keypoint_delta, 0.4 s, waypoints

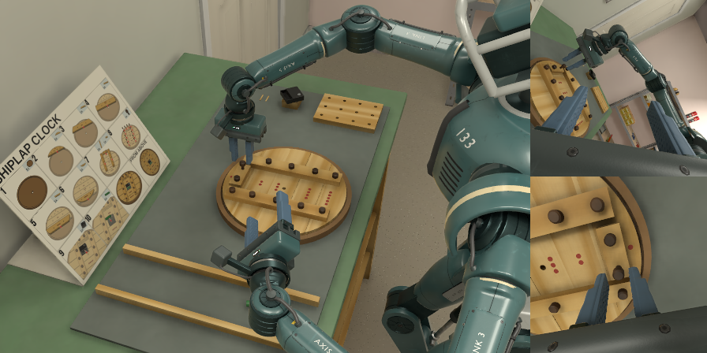R -67 968 1116, 0 100 0, -94 0 33, 26. L -6 786 757, -1 0 100, 64 -77 1, 73. Base. Camera 1054, -1 68 73, 100 1 0

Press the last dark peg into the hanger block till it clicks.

R500500500476501508524501491 L501499500498500500499500500 B500500500
